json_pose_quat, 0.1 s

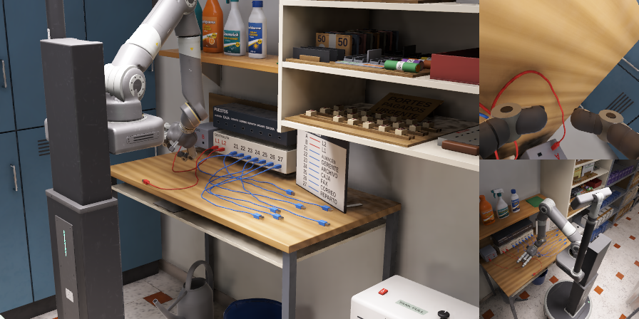R 449 284 896, 16 69 -70, -48 68 55, 22, tips 0 -24 158, 30 124 157, 0 21 160, -30 125 157. Camera -932 -1673 1544, 63 72 -27, 75 -66 0
{"arm": {"position": [0.449, 0.284, 0.896], "rotation": [0.170, -0.204, 0.900, 0.345], "gripper": 0.022, "thumb": [0.000, -0.024, 0.158], "index": [0.030, 0.124, 0.157], "middle": [0.000, 0.021, 0.160], "ring": [-0.030, 0.125, 0.157]}}

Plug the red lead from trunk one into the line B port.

{"arm": {"position": [0.422, 0.279, 0.886], "rotation": [0.175, -0.363, 0.849, 0.343], "thumb": [0.000, -0.023, 0.157], "middle": [0.000, 0.022, 0.160]}}
